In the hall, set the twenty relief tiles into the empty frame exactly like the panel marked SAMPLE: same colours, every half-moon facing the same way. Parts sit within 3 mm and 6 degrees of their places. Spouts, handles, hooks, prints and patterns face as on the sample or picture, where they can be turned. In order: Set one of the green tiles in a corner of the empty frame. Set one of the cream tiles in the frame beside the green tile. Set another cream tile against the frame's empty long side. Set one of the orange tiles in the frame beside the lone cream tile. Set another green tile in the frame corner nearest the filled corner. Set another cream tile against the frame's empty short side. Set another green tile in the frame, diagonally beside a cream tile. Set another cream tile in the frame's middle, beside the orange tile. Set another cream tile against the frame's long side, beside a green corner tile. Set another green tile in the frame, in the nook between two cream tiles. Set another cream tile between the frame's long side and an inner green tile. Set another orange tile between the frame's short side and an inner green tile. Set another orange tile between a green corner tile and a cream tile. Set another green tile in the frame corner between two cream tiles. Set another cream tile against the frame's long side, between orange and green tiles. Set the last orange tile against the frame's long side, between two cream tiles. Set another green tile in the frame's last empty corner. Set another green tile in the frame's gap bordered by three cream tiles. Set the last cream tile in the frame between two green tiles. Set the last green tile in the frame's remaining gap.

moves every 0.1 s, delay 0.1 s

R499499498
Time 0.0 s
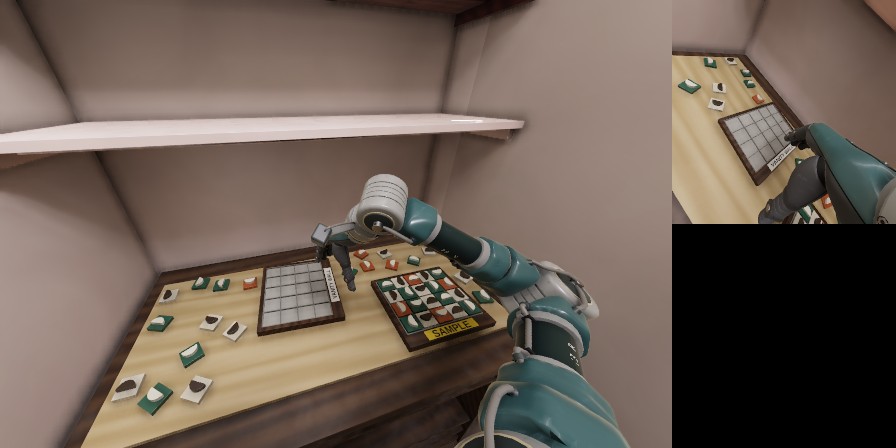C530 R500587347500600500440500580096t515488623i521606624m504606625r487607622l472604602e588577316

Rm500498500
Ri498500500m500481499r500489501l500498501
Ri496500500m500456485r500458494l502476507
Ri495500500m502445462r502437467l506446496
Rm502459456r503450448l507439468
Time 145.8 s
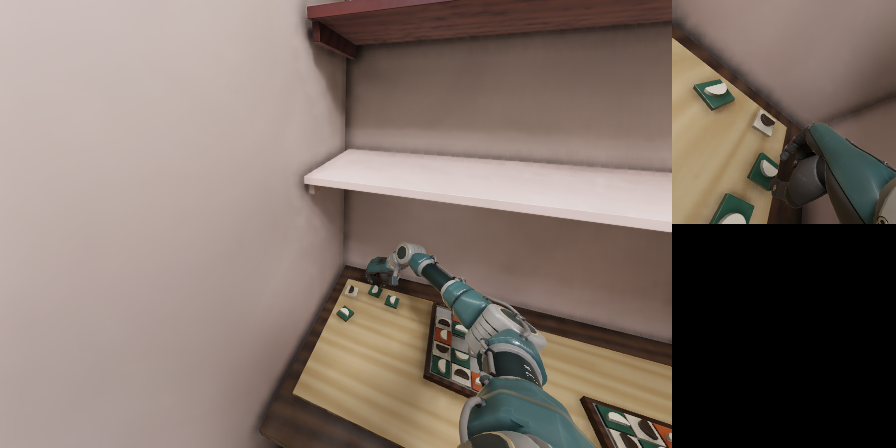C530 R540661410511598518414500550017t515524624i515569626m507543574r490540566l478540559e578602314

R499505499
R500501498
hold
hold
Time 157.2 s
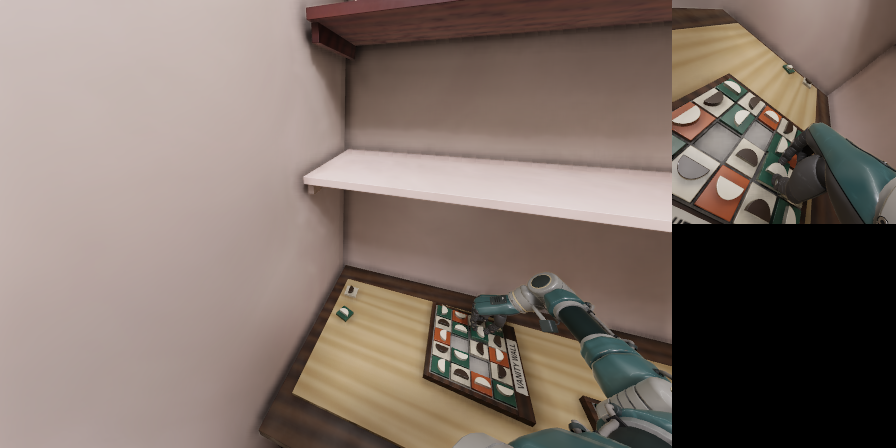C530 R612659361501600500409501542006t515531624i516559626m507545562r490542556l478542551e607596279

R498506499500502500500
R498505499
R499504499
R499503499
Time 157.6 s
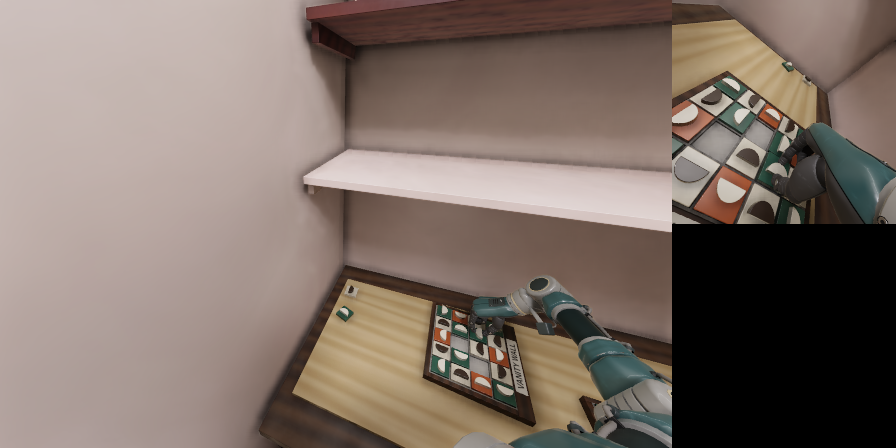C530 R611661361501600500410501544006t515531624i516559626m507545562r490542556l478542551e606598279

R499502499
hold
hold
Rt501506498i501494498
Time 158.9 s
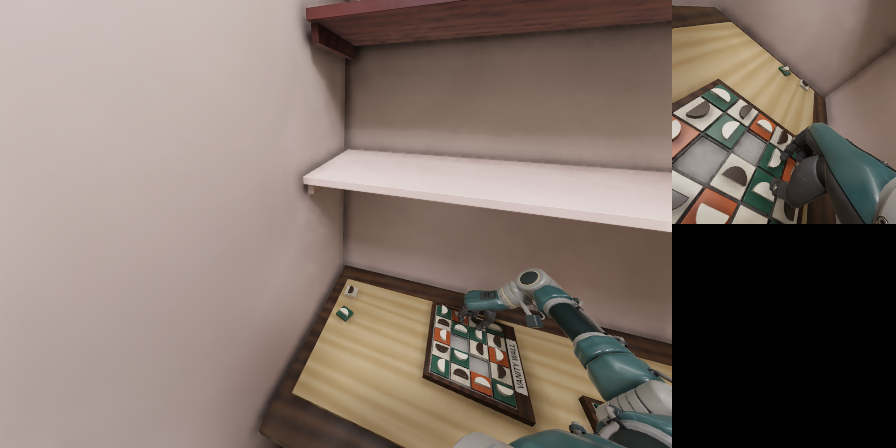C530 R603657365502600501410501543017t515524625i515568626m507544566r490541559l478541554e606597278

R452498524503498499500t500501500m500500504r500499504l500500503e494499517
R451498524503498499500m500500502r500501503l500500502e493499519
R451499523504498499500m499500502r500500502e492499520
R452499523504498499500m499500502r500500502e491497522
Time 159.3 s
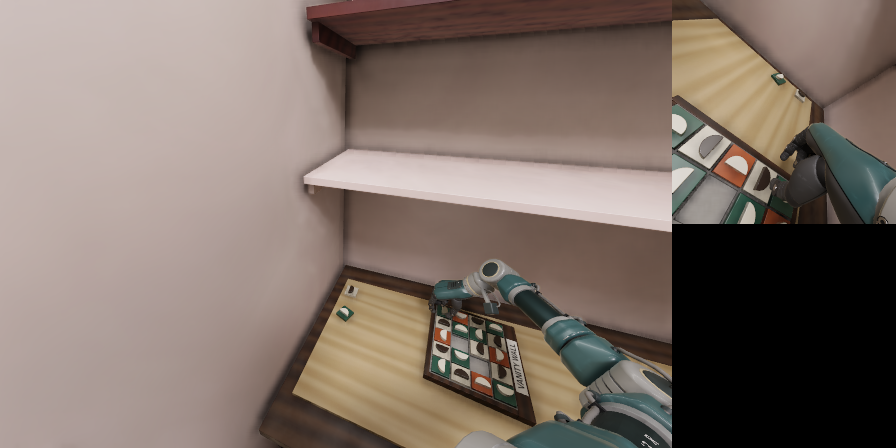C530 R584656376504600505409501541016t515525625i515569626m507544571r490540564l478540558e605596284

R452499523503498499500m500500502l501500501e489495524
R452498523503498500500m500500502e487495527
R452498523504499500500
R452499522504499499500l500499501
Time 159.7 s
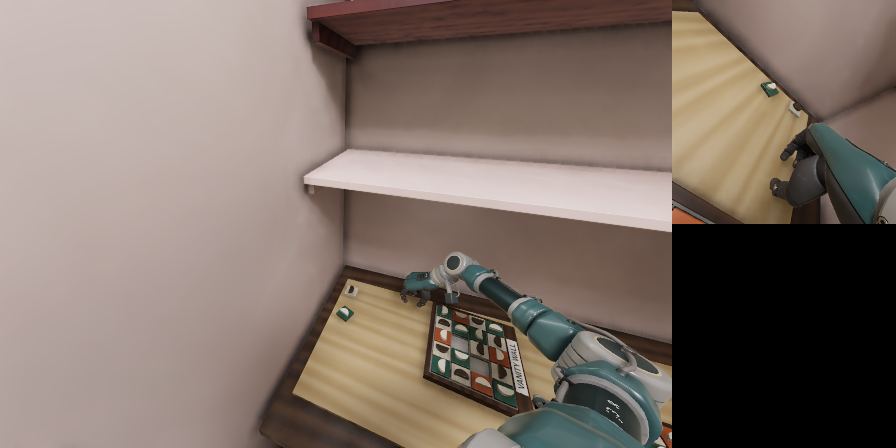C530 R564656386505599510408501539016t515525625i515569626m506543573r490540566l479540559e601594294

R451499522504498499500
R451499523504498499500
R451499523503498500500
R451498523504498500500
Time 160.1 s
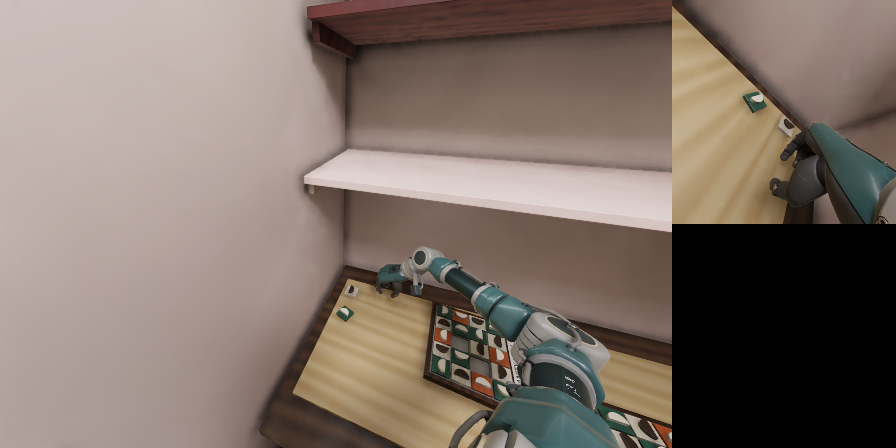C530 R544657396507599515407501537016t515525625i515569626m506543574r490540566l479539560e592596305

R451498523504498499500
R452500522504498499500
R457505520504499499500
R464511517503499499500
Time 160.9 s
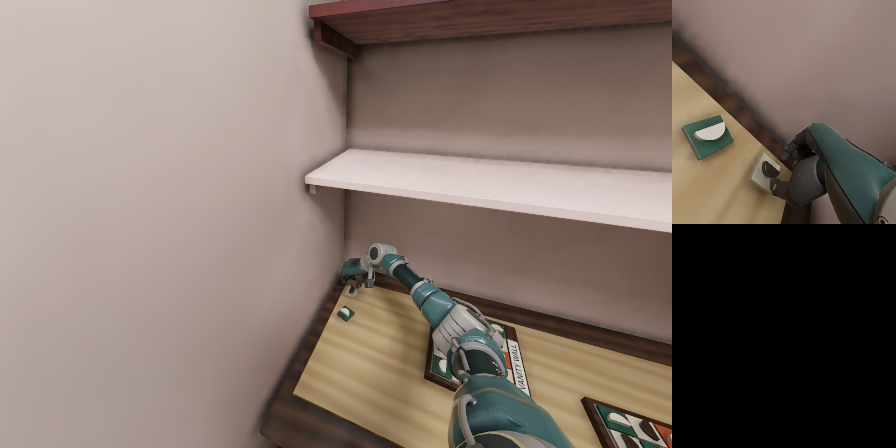C530 R517663410508597521406501534016t515525625i515569626m506543574r490540566l479539560e565608318

hold
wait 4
R501499498
hold
hold
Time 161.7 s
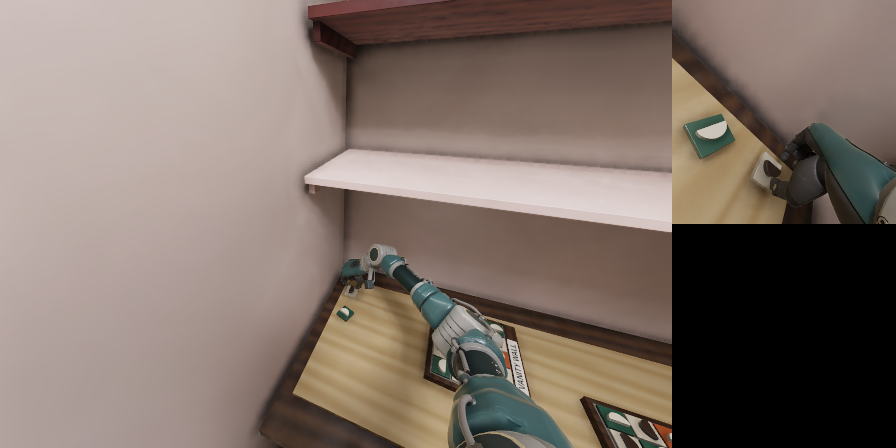C530 R517663410508597521406501534016t515525625i515569626m506543574r490540566l479539560e565608318

hold
R500506499t500506500i500493500
R500512499
R499511498i501493500
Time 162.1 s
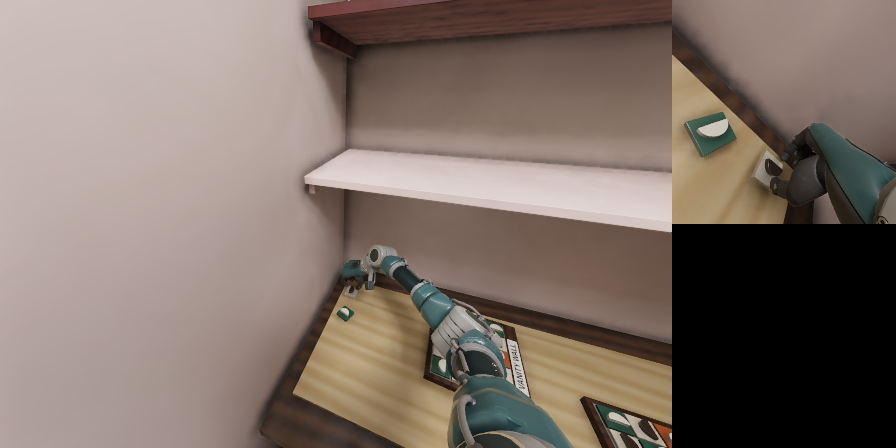C530 R517665410508597521406501534012t515528625i515566626m506543574r490540566l479539560e565608318

R500504498t500505500i501492500
R500501498t500505500i501493500
R500501498t500500499
R500501498500500500500t500505498i501493497
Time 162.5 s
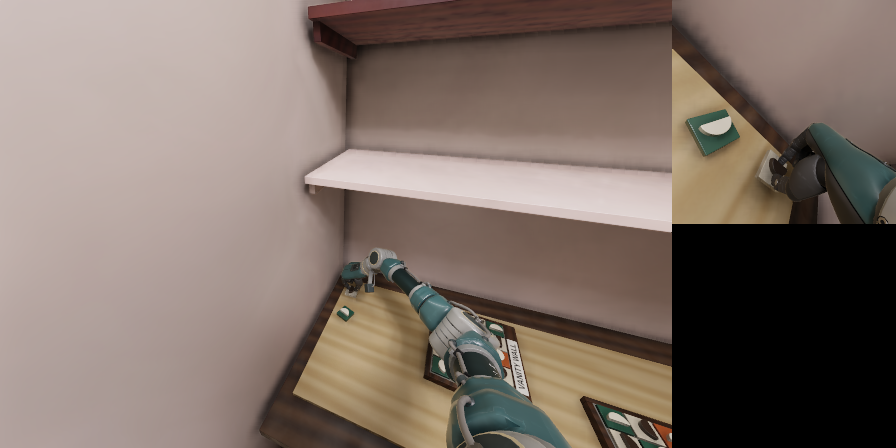C530 R517667410508597521406500534006t515531625i515560627m506544574r490540566l479539560e564609318

Rt501510497i502489496m500500497r500500497l500501498
R500500498t501514496i502487495l501500497
R500495498m500500497r500500497l501501497
R501487497m500500497r500500497l501501497
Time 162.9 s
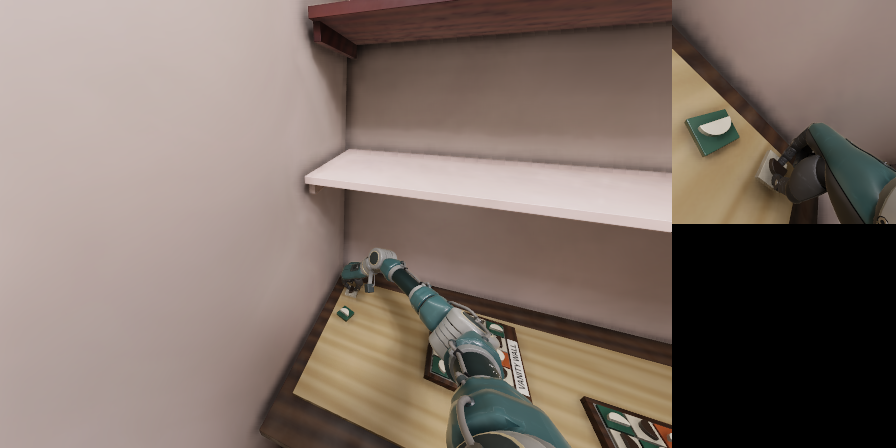C530 R517667410508597521406500534005t515531624i516559626m506544571r490540563l479539557e564609318

R508475492t501512497m500500497r500500497
R517468486500501500500m500500497r500500497l500500498
R530472478m500500497r500500497l500500498
R539482470500501500500
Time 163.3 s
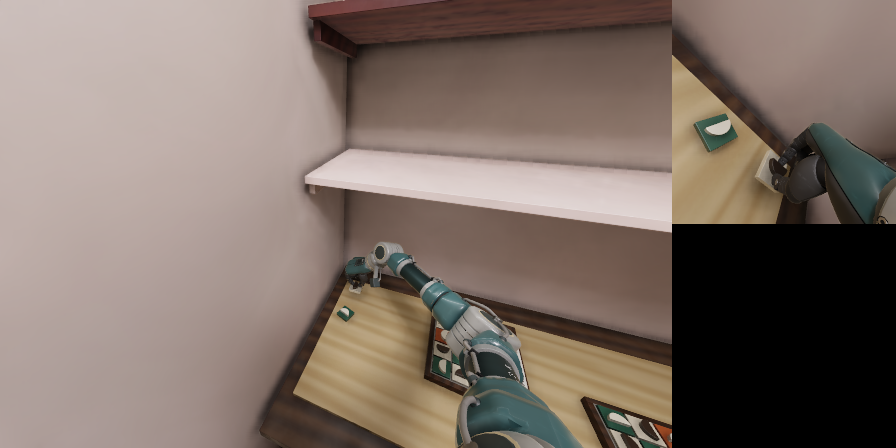C530 R522657406508597521406500535005t515531624i516559626m506544568r491540560l479540555e571606316

R543491467500502500500m500500497r499501497l500501498e549475474
R543497468e545466476
R538500471499501500500m500500497l500501498
R533500474499501500500e526480479
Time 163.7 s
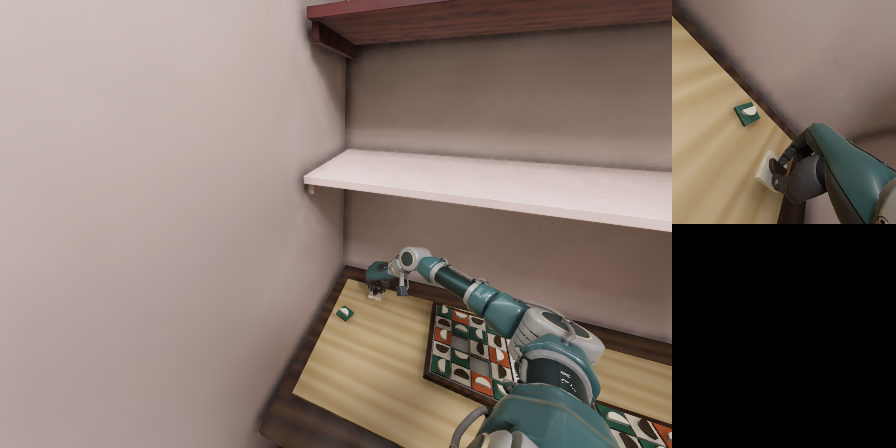C530 R539654395509597522407500536005t515531624i516559626m506544565r490541557l478541552e591595306

R530500476m500501498r500502499e519500474
R535500473499502500500e518512465
R542500469
R546499466500502499500
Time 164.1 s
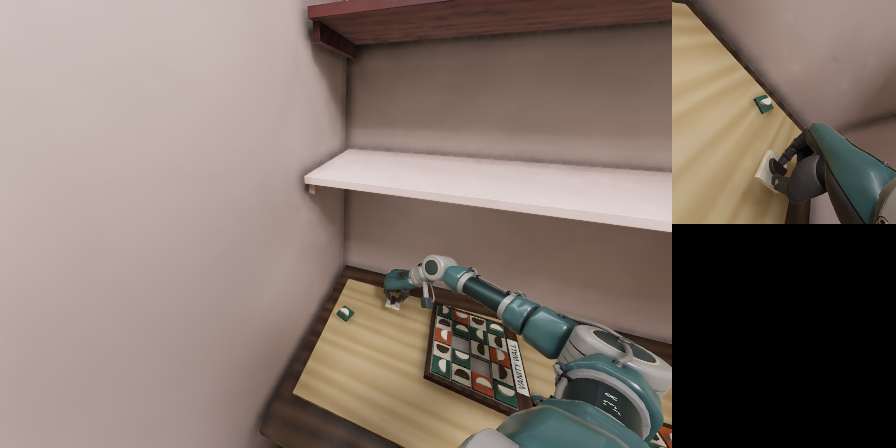C530 R553654384508597521407500538006t515531624i516559626m506545563r490542556l478541551e601592295

R546499466
R546499466500502499500
R546499467e508509461
R545500466e506506463
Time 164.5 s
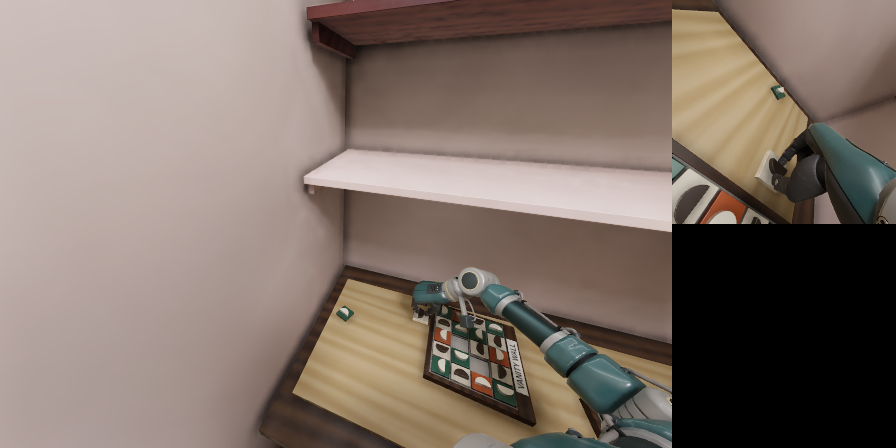C530 R572654371509597521408500540006t515531624i516559626m506545563r490543556l478541551e607599276

R545501467499501499500e500514465
R542503469499502499500e495518469
R536507472e496513476
R524511481e498506486
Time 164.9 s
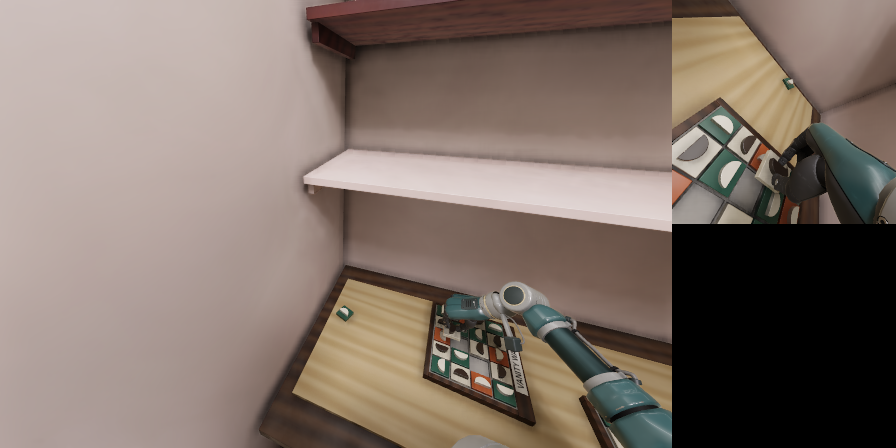C530 R591654358510597521409501541006t515531624i516559626m506545563r490543556l478541551e607604261

R510513492e498504496
R501510499
hold
hold
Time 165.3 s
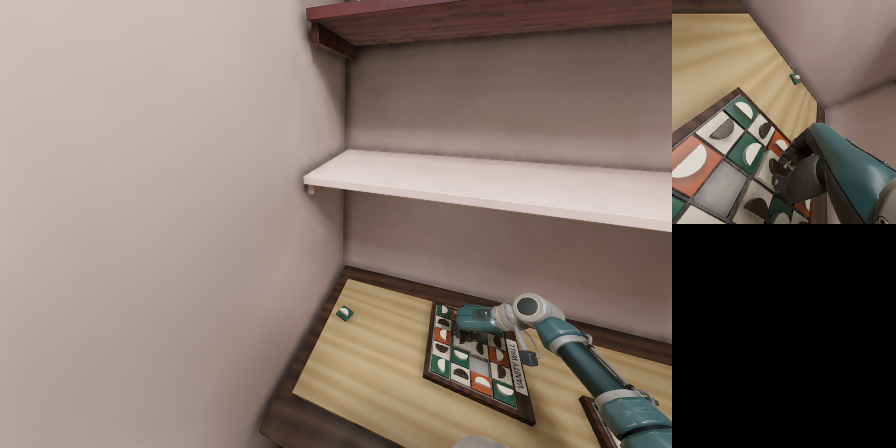C530 R595659355510597520409501541006t515531624i516559626m506545563r490543556l478541551e607606257

hold
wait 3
R498500501
hold
hold
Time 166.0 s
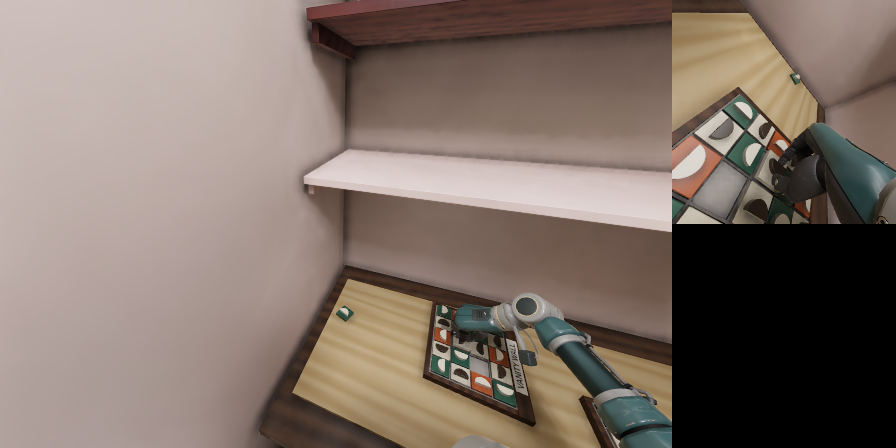C530 R595659355510597520409501541006t515531624i516559626m506545563r490543556l478541551e607606257

R499499500
hold
R499500500
R499502500
R499505500
R499506500
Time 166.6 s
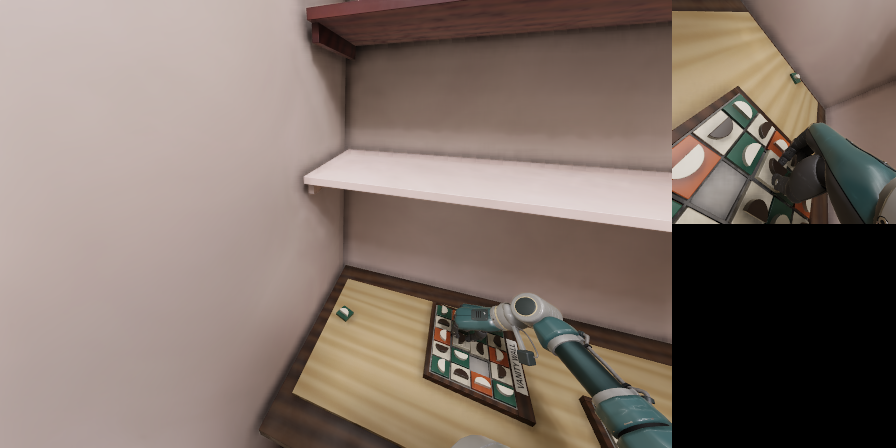C530 R595660355510597520409501541006t515531624i516559626m506545563r490543556l478541551e607606257

R499505500
R498504500t502513496
R498503499
R499502499
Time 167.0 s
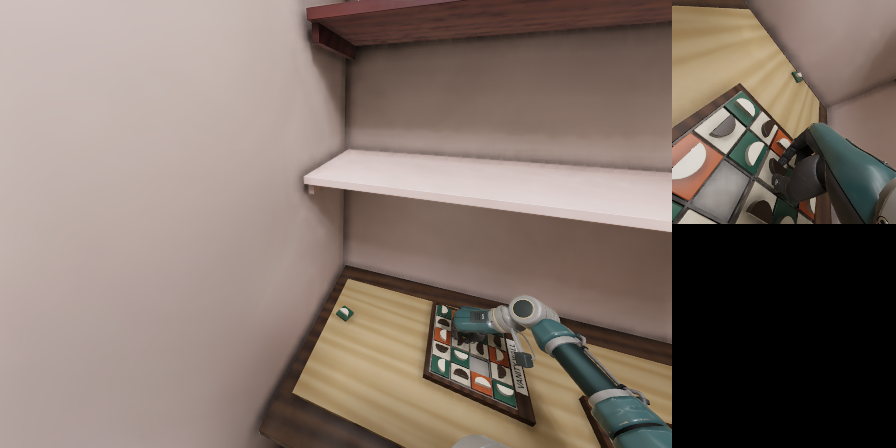C530 R595662355510597520409501541006t515531624i516559626m506545563r490543556l478541551e606607258

hold
hold
Rt501508498i501492498
R499499500t500502500i500498500
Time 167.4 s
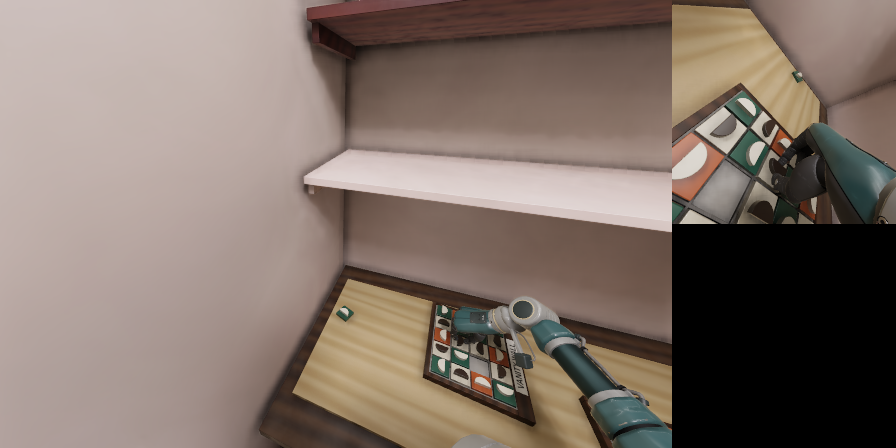C530 R595663355510597520409501541006t515531624i516559626m506545563r490543556l478541551e606607258

R499498500t500499500i500501500
R499497500t500499500i500501500
R499492499t500498499i500502499
R496487500t500498500i499502500
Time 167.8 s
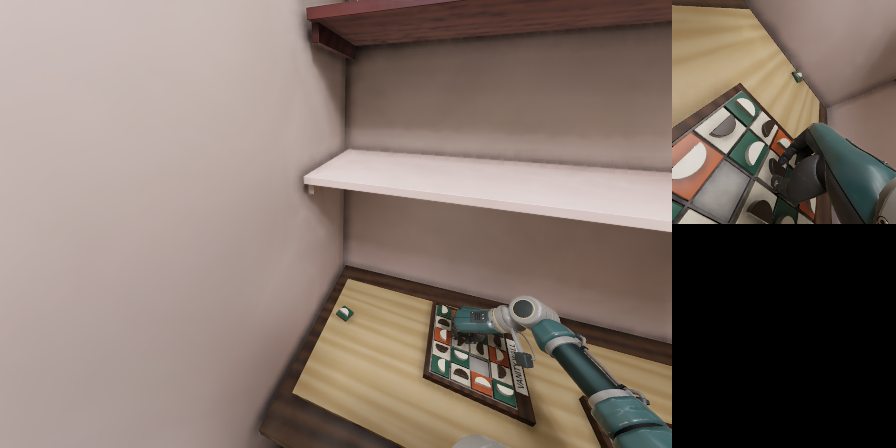C530 R595662355510597520409501541009t515529625i516561626m506545563r490543556l478541551e606607258

R484486505500502501500t500494500i499508500m500500502r500499502l500499501
R470488510499503501500t500489500i499513500m500501504r500497503l501497503
R458492514497504501500t500489500i500513499m500499504r500498506l500498505
R452496516497504502500t500494500m500498507r500499504l500499503e500495522
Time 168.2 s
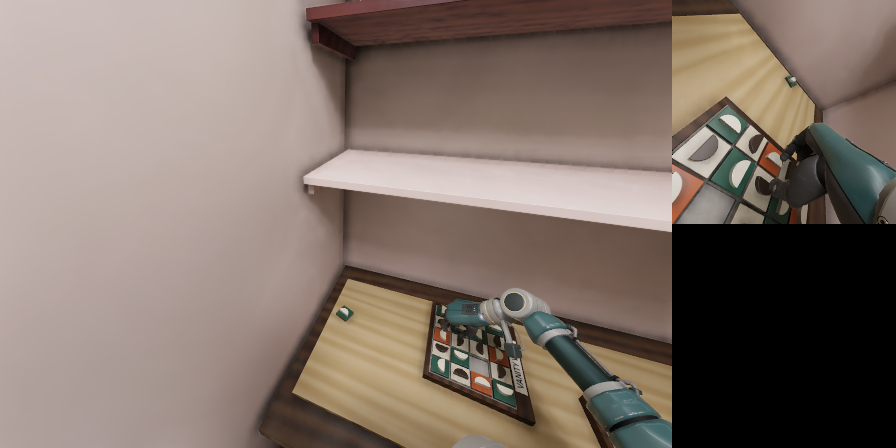C530 R587657358510598519410501544022t515521624i515571626m506546566r490540559l479539553e606606259

R451499517497505503500m500498507r500500503l500500502
R451499516497505503500r500500502l501500502
R451499516497505502500m500500503r500500502
R451499516497505502500r500500502l501500502
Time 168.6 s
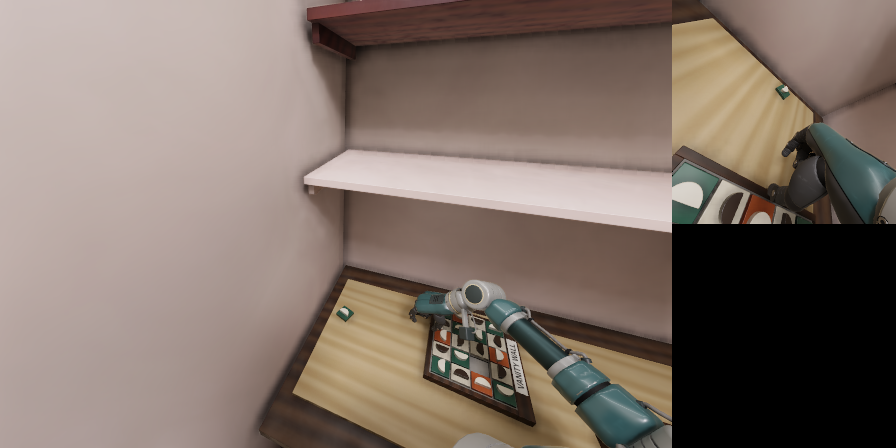C530 R567657365508599513414501550027t515517624i515576625m506543573r490540563l479539557e606605268

R451499516497505503500r500500502l500500502
R452499516497505503500r500500502
R452499515498505503500e490492535
R452499515498505503500r500500501l500500501
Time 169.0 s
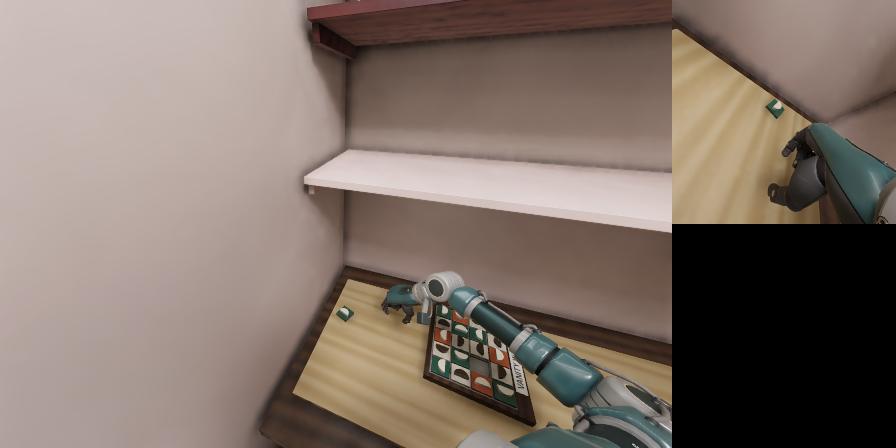C530 R547657371506600508418501557027t515517624i515576625m506543574r490540565l478539559e603603282

R451499515497505503500
R451498515497505503500
R451499515498505503500
R453502515498505503500
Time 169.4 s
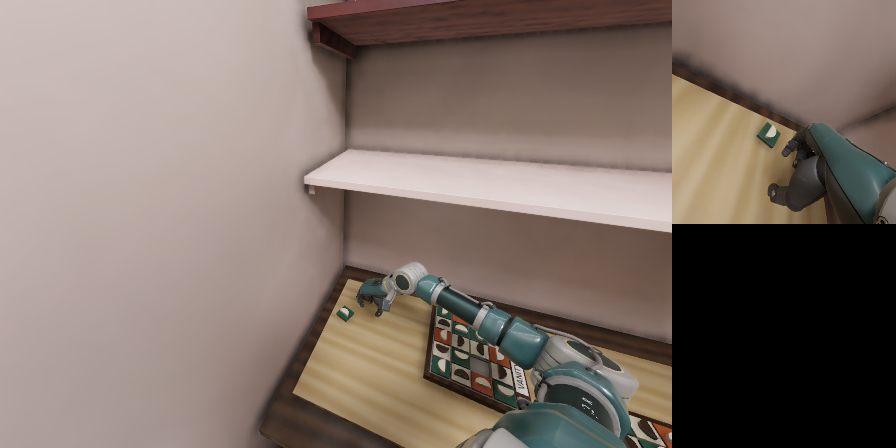C530 R527657378503600503422501563027t515517624i515576625m506543574r490540566l478539560e596600296

R455507513498504503500
R461511511499503502500
R475513506500502501500
R489511502
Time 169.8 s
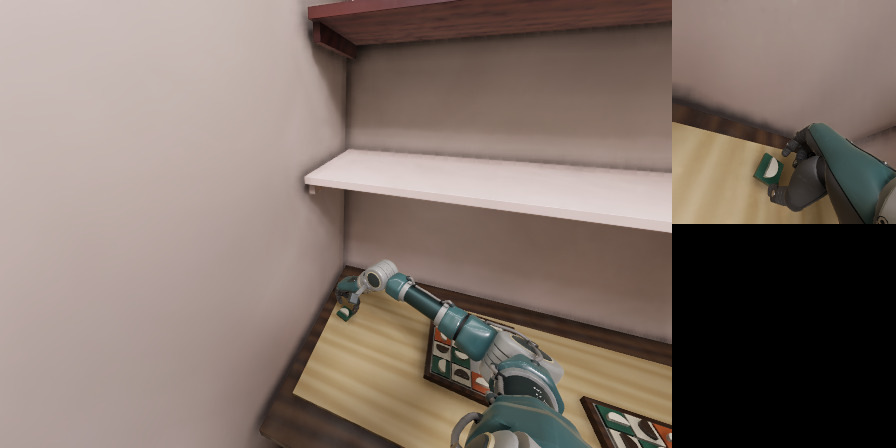C530 R510661383501600500426500567027t515517624i515576625m506543574r490540566l478539560e583610305

R498506499
hold
hold
hold
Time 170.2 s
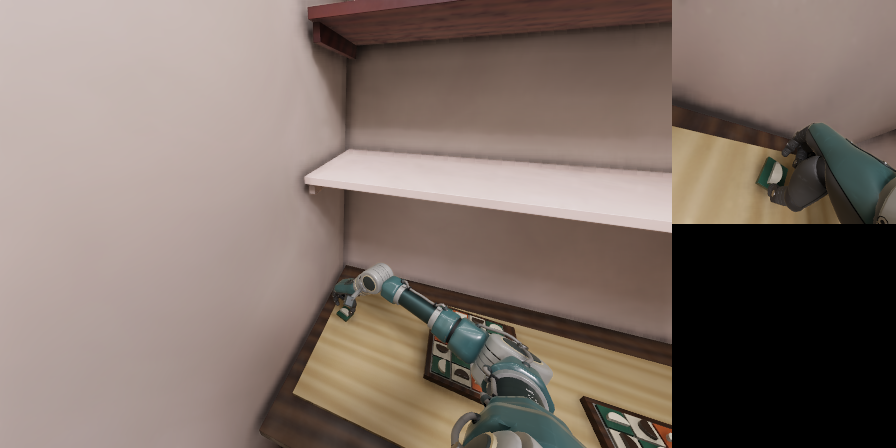C530 R508663384500600500426500567027t515517624i515576625m506543574r490540566l478539560e580612305

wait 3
R501499498
hold
R500499498
hold
hold
R500507499t500505500i500496500
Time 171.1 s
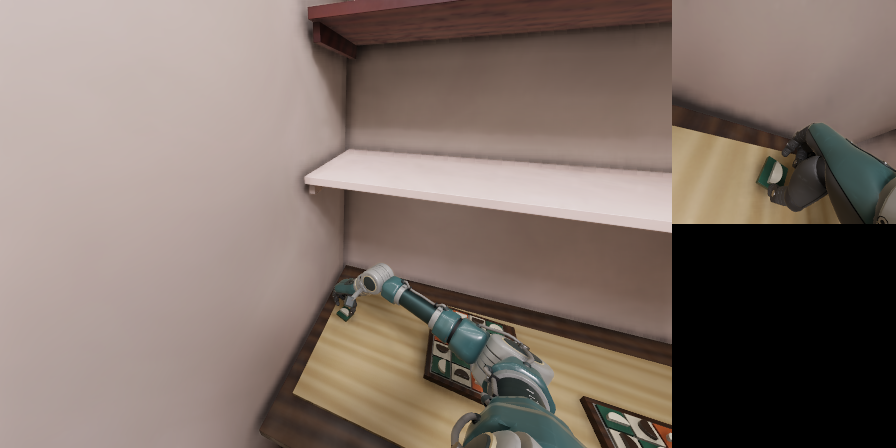C530 R509663384500600501426500567027t515517624i515576625m506543574r490540566l478539560e580612305

R500513499
R500512499t500505500i500496500
R500505499t500504500i500496500
Rt500504500i500496500
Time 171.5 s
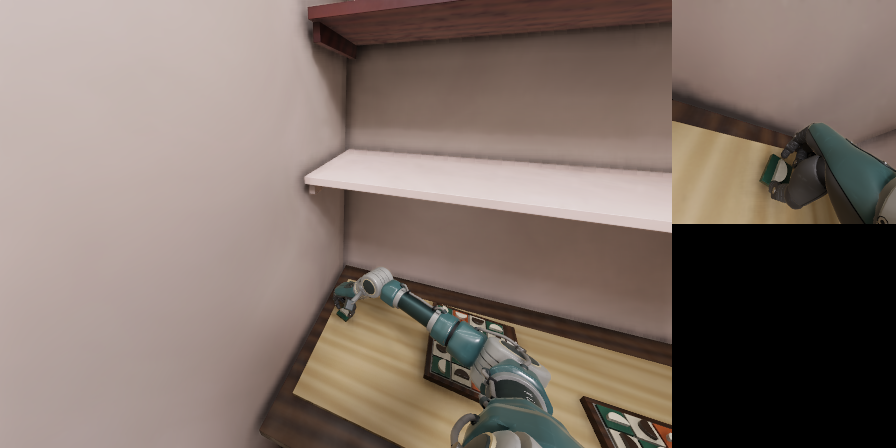C530 R509667384500600500426500567021t515522625i515573625m506543574r490540566l478539560e579614305

R499500498t500505500i500496500
Rt500503499i500497499
Rt501507498i501493498m500500498r500500498l501501498
R500499499t501509498i501491498m500500497r500500497
R500493499m500500497l501501497
R501486498500502500500m500500497r500500497
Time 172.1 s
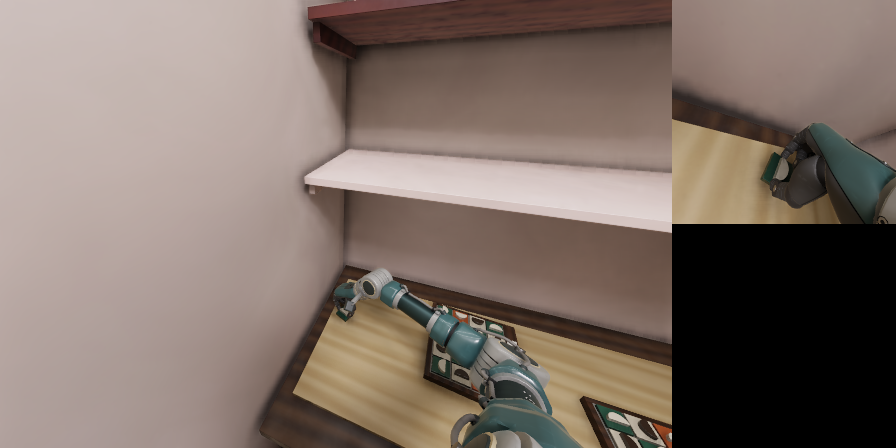C530 R509668384500600500426500567018t515524624i515570625m507543572r490540564l479540558e579614305

R508475494500505500500m500500497r500500497l500500498
R518469490500509500500m500500497r500500497l500500498
R531472483500514500500e531481484
R541481478500517499500m500500497r500500497l500501498
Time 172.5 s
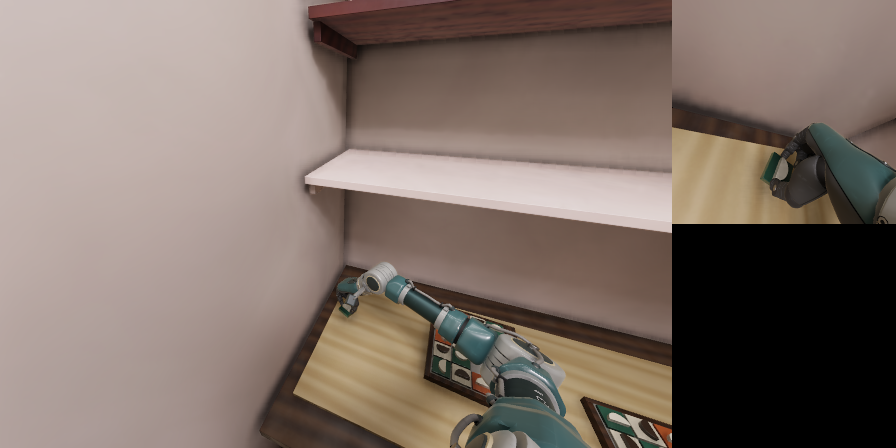C530 R512659382500600501431500572017t515524624i515570625m507543568r490540561l479540555e584609303

R545491475500518499500
R546496475500519499500m500500497r500501497l500501498
R547500475500519499500e520507457
R548500476500519499500m500501498l500501498
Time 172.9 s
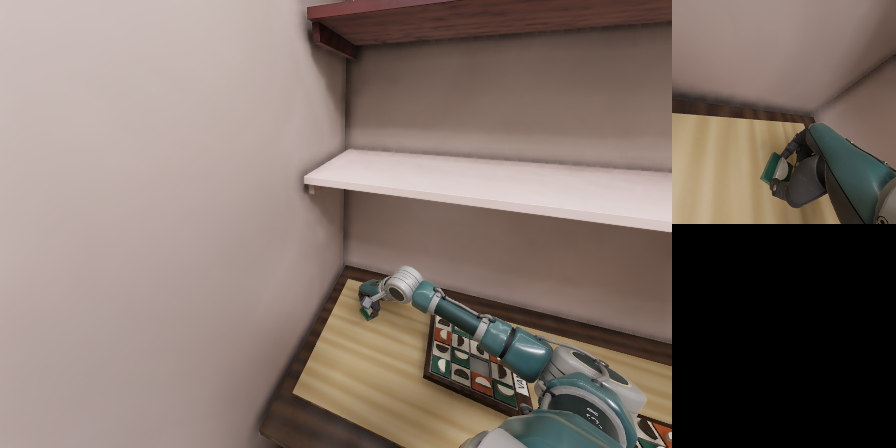C530 R530654373501600501452500588017t515524624i515570625m507543565r490540558l478541553e598603291

R549500476500519498500r499501499
R549500475500519498500
R549500475500519498500
R549501475499519499500m500501499r500502499
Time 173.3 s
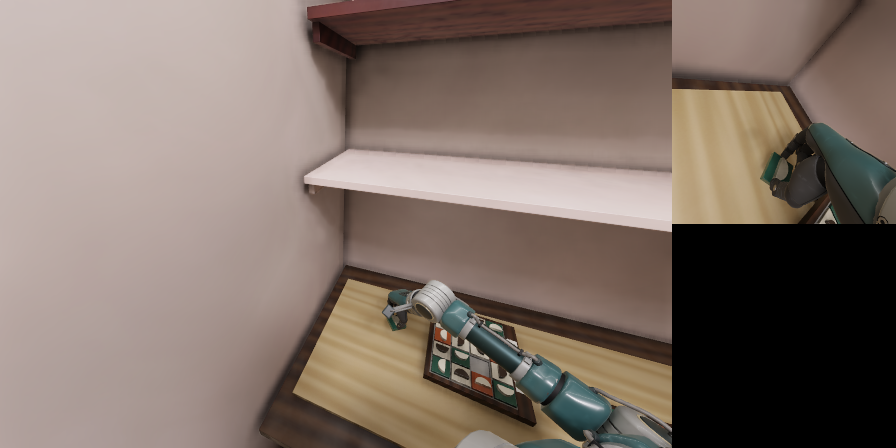C530 R550653364503600501477500597018t515524624i515570625m507544563r490541556l478542551e603609272

R548501475499519499500
R547501475499519498500e500504462
R547500476500519498500e499502465
R547500476499519498500e498501467
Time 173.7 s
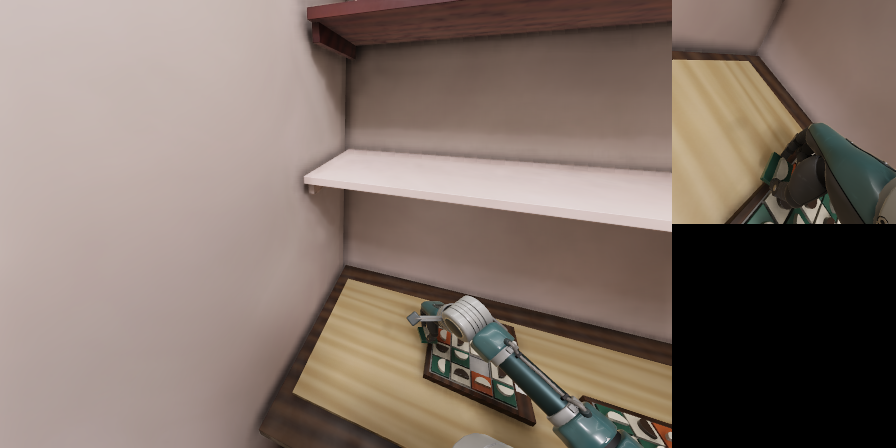C530 R570654354504600500504500600018t515524624i515570625m507545562r490543556l478542551e604612254

R547501476499518499500e495502470
R546502477499518499500
R543506478500516499500e486513476
R536509482500512499500e484516481
